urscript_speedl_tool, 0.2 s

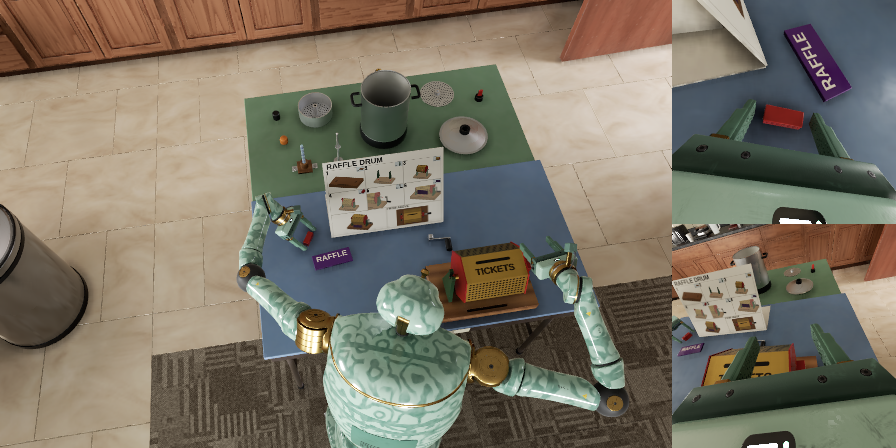R 537 1436 721, -24 43 87, 96 -1 27, 72. L -170 1740 917, 65 72 -26, -37 0 -93, 76. Base. Camera 1758, -3 87 49, 100 4 0

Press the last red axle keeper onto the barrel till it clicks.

speedl(in_tool([0.000, 0.000, 0.000, 0.00, 0.00, 0.00]), a=5) # right
rq_move(87) # right
speedl(in_tool([0.000, 0.000, 0.000, -0.02, 0.00, 0.02]), a=5) # left
rq_move(79) # left
set_base([0.000, 0.000, 0.00])
